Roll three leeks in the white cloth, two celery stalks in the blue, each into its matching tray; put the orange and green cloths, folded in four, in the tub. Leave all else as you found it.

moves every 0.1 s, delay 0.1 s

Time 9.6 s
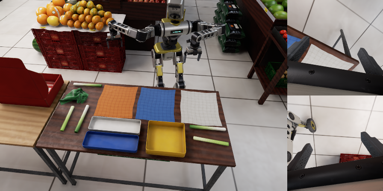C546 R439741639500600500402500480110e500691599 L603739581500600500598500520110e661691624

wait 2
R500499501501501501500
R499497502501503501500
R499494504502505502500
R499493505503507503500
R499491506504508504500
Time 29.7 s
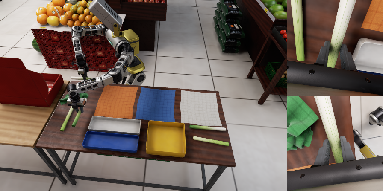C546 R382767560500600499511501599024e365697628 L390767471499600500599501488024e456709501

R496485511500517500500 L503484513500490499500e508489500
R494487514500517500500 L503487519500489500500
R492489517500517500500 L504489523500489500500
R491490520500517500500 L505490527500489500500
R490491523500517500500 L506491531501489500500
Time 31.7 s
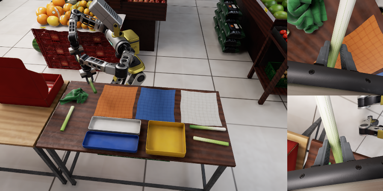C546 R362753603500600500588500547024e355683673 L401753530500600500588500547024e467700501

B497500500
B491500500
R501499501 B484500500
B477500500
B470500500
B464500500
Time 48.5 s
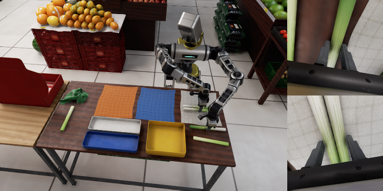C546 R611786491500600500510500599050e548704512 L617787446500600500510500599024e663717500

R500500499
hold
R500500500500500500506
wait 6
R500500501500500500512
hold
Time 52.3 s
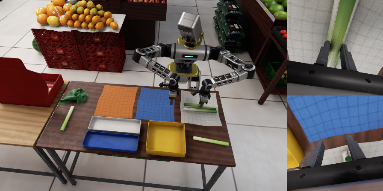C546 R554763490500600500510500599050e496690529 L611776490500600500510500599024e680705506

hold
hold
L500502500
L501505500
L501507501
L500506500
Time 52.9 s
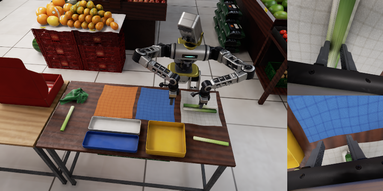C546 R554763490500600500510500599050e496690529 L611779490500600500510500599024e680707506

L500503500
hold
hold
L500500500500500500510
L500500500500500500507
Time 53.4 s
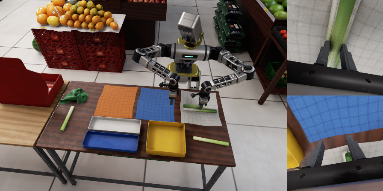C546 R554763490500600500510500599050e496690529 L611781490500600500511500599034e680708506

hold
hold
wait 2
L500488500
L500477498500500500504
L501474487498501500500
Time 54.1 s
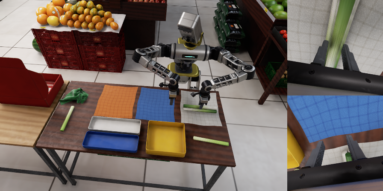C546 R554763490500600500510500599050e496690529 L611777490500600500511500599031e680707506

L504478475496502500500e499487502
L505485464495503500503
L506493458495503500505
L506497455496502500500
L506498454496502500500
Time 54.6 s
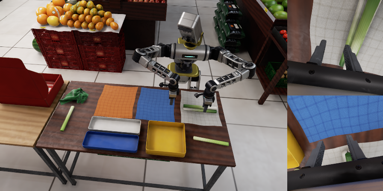C546 R554763490500600500510500599050e496690529 L614769473500600492515508599040e679703507

L505498454496502500500
L505499454496502500505
L504500454496502500500
L503501453495502501500
L502506454495502501500
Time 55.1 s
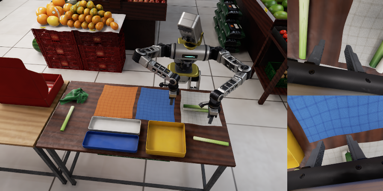C546 R554763490500600500510500599050e496690529 L617768445499599485519515597045e670707503

L501512456495501500500
L500515462496501500500
L500515468496501500500
L500513475
L499511482497500500500
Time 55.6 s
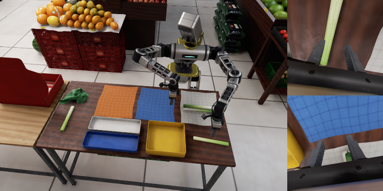C546 R554763490500600500510500599050e496690529 L617775427498598480520520596045e657713500

L499506491
hold
hold
L500504498
L499508497500500500497
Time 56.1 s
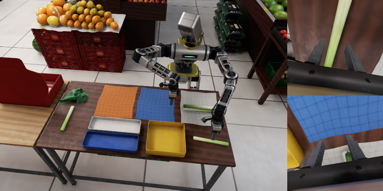C546 R554763490500600500510500599050e496690529 L617777423498597478520522595045e651716499

L498512497
L499514496
L499514496
L499512496
L499509497
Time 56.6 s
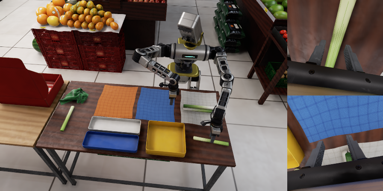C546 R554763490500600500510500599050e496690529 L617784421498597478520522595042e645721500

L500507499
hold
hold
hold
L500500499500500500460
L500500499500500500460
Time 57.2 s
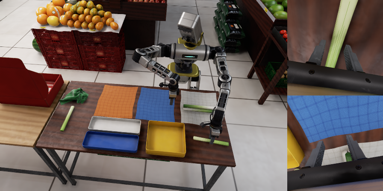C546 R554763490500600500510500599050e496690529 L617786421498597478520522595042e643722500

L499500500500500500462
hold
L500503500
hold
hold
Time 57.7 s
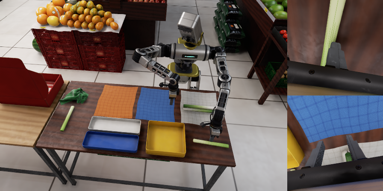C546 R554763490500600500510500599050e496690529 L616785421498597477520523595000e643722500

hold
L502495499
L503489498501500500520
L504488497
L504492497500501500533
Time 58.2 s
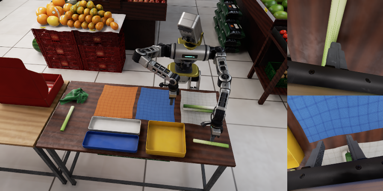C546 R554763490500600500510500599050e496690529 L617783420498598478520522595011e643721500

L503496497
L502499499
L502500500
hold
hold
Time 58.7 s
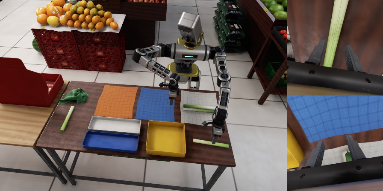C546 R554763490500600500510500599050e496690529 L619781419498598478521522595044e642720500

hold
L501500500
R499500500 L502500500500499500500 B500500497
R498500501e500496502 L504500500 B500500494
R496500502500501500500 L504500501 B500500491
R496500502500502500500 L507500501500499500500 B500500488
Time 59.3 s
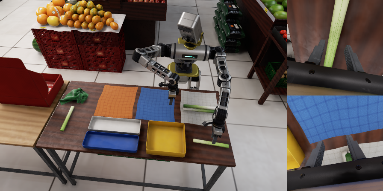C546 R552763491500600500512500599050e495689532 L618781419498598478521522595044e643720499

R495500502 L510500501500498500500 B500500485
R495500502500501500500 L513500502500497500500 B500500483
R496500502 L516500502500497500500 B500500482
R497500501500501501500 L519500502500497500500 B500500480
R497500501 L521500502500497500500 B500500479
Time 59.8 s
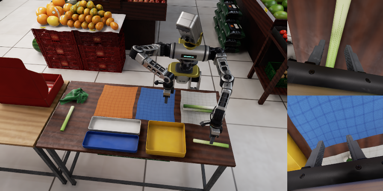C546 R545763494501600500519500598050e491690538 L614781419497598478523522595044e646719496

R498500501500501500500 L522500503500497500500 B500500478
R499500501 L524500503500496500500 B500500478
R499500501 L525500503500496500500 B500500478
L525500503500496500500 B500500479
R500500500 L525500503500496500500 B500500479
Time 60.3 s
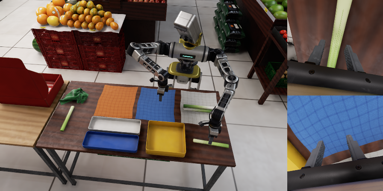C546 R535763500500600500530500596050e485689550 L612781418497597478524522594044e653717491

R501500499e500499500 L524500503500496500500e520494502 B500500481
R502500499 L523500503501496500500 B500500483
R503500498500499500500 L522500502501496500500 B500500485
R503500498 L520500502500496500500 B500500488
R503500498500499500500 L517500502500497500500 B500500491
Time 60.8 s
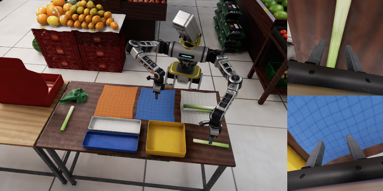C546 R530763503500600500535500594050e484689555 L613781419497598478524522595044e656715489

R504500497500499500500 L515500502500498500500 B500500494
R504500497500499500500 L511500501500498500500 B500500496
R504500497500498500500 L509500501
R504500497 L507500501500499500500
R503500498 L506500501
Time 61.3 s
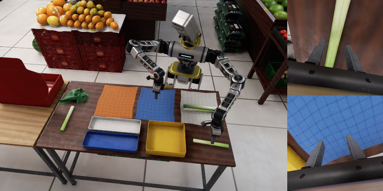C546 R530763503500600500534500594050e485689555 L617781419498597478521522595044e661714489

hold
hold
hold
L501500497503499500503
L502501495507499499506
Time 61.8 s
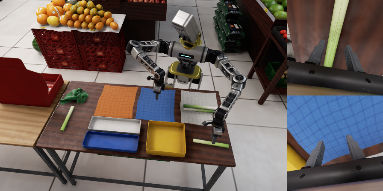C546 R531763503500600500534500594050e485689555 L619781419498598479520521596046e660714489

L502502494510499499500
L501503495510498499500
L500507497506499500500
L500510498502500500500
L501510499
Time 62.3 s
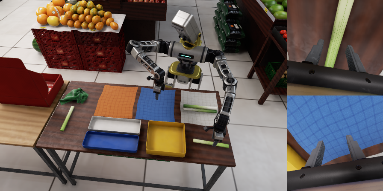C546 R531763503500600500534500594050e485689555 L619784417499600493519507598050e646719487

L500507499
L500503499
hold
L500501500
hold
hold
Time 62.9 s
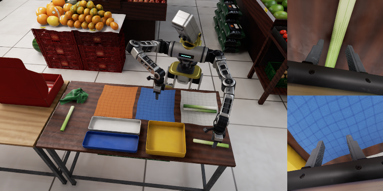C546 R531763503500600500534500594050e485689555 L619786416499600492519508598050e645720487

L500501500
L500502500
L500503500
L500503500
L500503500
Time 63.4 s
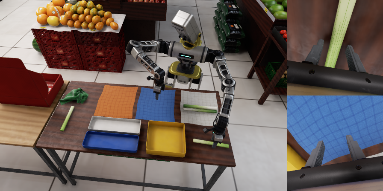C546 R531763503500600500534500594050e485689555 L619787416499600492519508598050e645721487

L500503500
L500503500
L500503500
L500503500
L500505500
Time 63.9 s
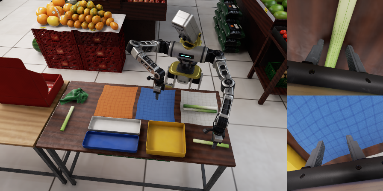C546 R531763503500600500534500594050e485689555 L619788416499600492519508598050e645722487

L500500500
hold
hold
hold
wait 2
L500500500500500500460
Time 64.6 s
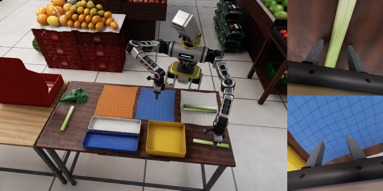C546 R531763503500600500534500594050e485689555 L619788416499600492519508598051e645721487

L500500500500500500460
L500500500500500500463
hold
hold
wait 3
R497499501 L500488500
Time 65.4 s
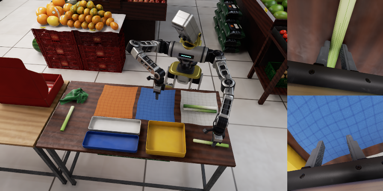C546 R531763503500600500534500594050e485689555 L619788416499600492519508598025e645721487

R493498503 L499475501
R488497505 L498463504
R482497507 L495457508
R472495510 L490459515
R464494512 L483466523500499500500
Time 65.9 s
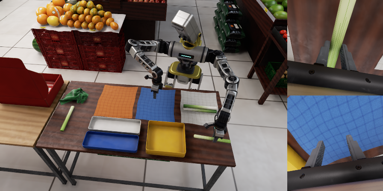C546 R526762505500600500534500594050e481690559 L618774418499600492519508598024e650713487

R461494513 L477475529
R461494512e486503528 L473482533
R463494511e489501526 L471487535501499500500
R466495510 L469490535
R467496510 L468492534500499501500
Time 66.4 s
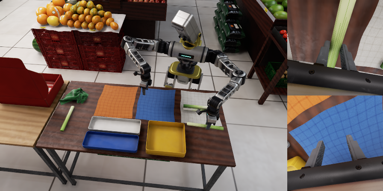C546 R504758512501600500534500594050e472692577 L604760436500600492517508598024e657703489

R469497509 L468493534
R473497509 L468494534
R476497508 L466496534501499500500
R479498507 L466499533e480493499
R482500507 L465500532500499500500e479493500
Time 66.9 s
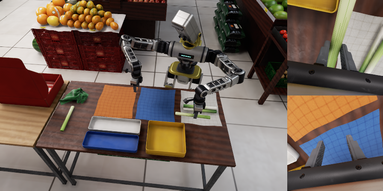C546 R489757516501600500534500594050e469696585 L588757453499600492516508598024e653701489

R485500507 L465502531e476495500
R487500507 L464504530500499501500
R488500506 L464505530
R489500506 L464507530500499500500
R489500506 L463508529500499500500
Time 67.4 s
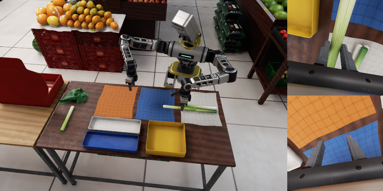C546 R481756520500600500534500594050e467698591 L568758470499600492514508599024e639699489

R490500505 L463510527
R492500505 L463512526500499501500
R493500504 L462513525
R495500503 L462515522500499500500
R496500502 L462519519500498500500
